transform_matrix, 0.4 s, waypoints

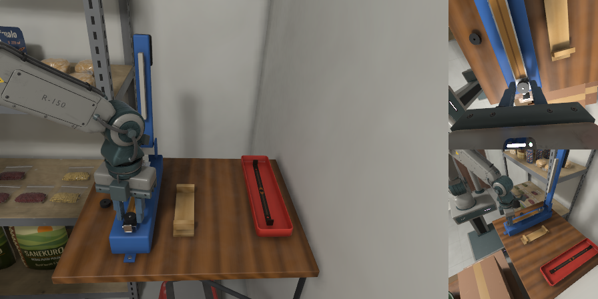R 513 204 87, -1 0 -100, 98 -20 -1, 32. Base. Camera 636 -306 575, 12 84 -53, 99 -10 7
matrix: 0.197 0.980 -0.006 0.513 0.980 -0.197 0.000 0.204 -0.001 -0.005 -1.000 0.087; gripper: 0.032
base: 0.000 0.000 0.000

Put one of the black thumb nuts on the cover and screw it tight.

matrix: -0.618 0.787 -0.003 0.511 0.787 0.618 -0.005 0.203 -0.003 -0.005 -1.000 0.088
